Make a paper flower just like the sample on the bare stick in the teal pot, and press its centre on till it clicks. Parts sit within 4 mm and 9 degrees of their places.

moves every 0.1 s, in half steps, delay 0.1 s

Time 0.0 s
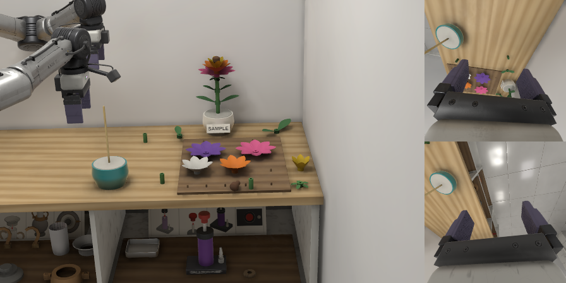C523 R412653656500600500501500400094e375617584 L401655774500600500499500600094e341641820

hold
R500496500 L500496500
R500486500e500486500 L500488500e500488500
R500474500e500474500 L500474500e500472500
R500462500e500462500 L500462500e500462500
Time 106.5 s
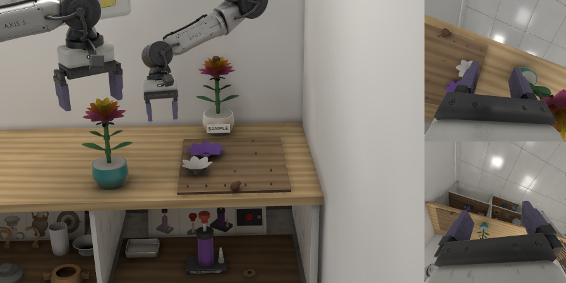C523 R440613566500600500415500447094e359577559 L460680710505594466401500486060e519606768

L575562482522532502500
L575562482523532500500
L574562484523532498500
L574562484521532497500
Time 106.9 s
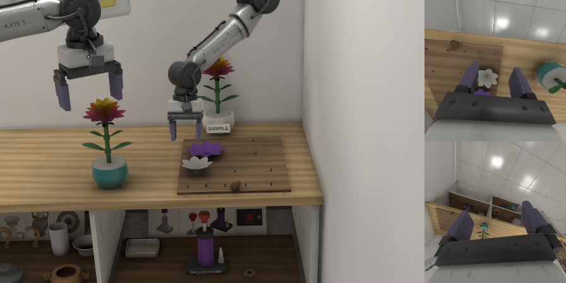C523 R439613566500600500415500447094e359577559 L476693706499598482401500510060e527602759

L575560482521532497500
L575560482522532495500
L575560482520532493500
L572558484519530491500
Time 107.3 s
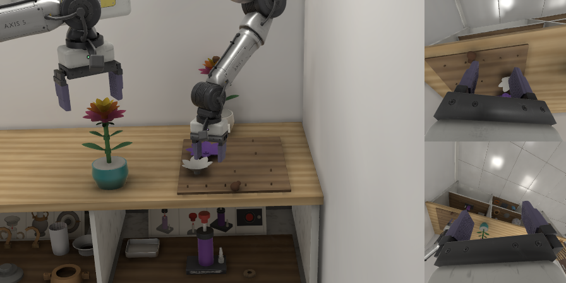C523 R439613566500600500415500447094e359577559 L492707702499600498406500534060e531605750

L561548487517526492500
L544532489512518495500e509510457
L526518494507512496500e511502466
hold
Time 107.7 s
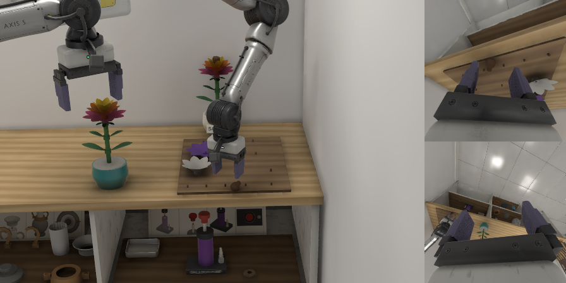C523 R439613566500600500415500447094e359577559 L504716699505600508413500549060e532609741

hold
hold
hold
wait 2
L504516499500498500492e499506487
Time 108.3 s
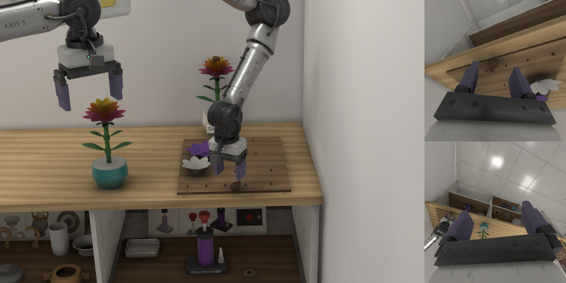C523 R439613566500600500415500447094e359577559 L504716699506599509413500550060e533609739

L507534498499496502500e499512473
L503548497499496502500e498520460
L501552498500498500500e496524453
L500544500500498500492e496520462
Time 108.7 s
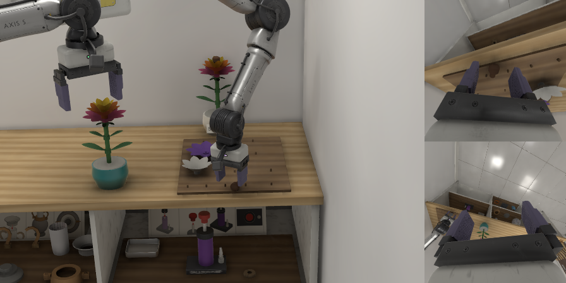C523 R439613566500600500415500447094e359577559 L505723699505599509412500548055e532611734

L502528501500500500500e496514474
L502514501500500500492
hold
L500500500500500500497
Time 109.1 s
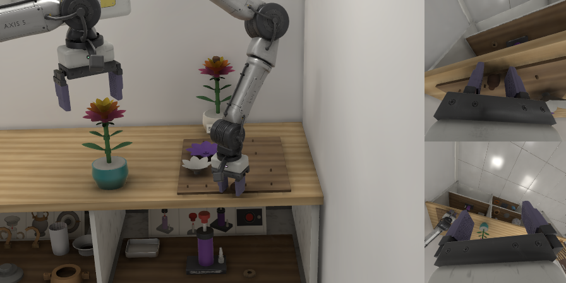C523 R439613566500600500415500447094e359577559 L505729699505599509412500548039e531614728

hold
hold
L500500500
L500500500500500500464
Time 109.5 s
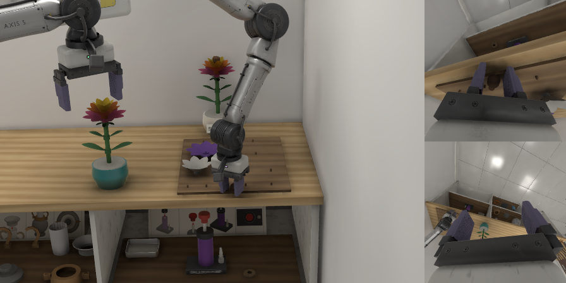C523 R439613566500600500415500447094e359577559 L505730699504599509412500548036e531614728

hold
hold
hold
L500492500
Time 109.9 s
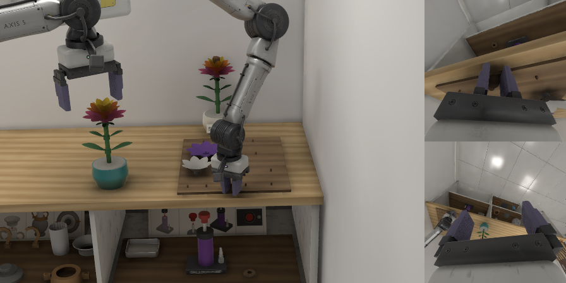C523 R439613566500600500415500447094e359577559 L505730699504599509412500548023e531614728

L500476500e514482493
L496452501498500501500e522464502
L485428502493498502500
L464422509485496509500
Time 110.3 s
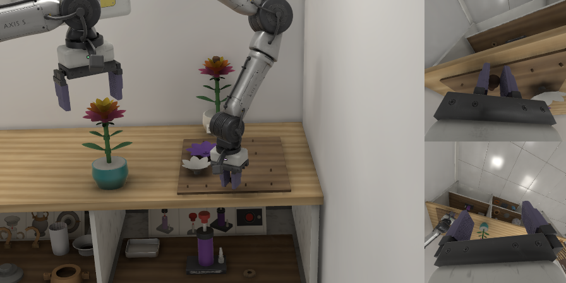C523 R439613566500600500415500447094e359577559 L504722699504600508412500548023e534610728

L443432512474496514500
L430442513469496517500
L426442514466494518500
L428442514464494518500
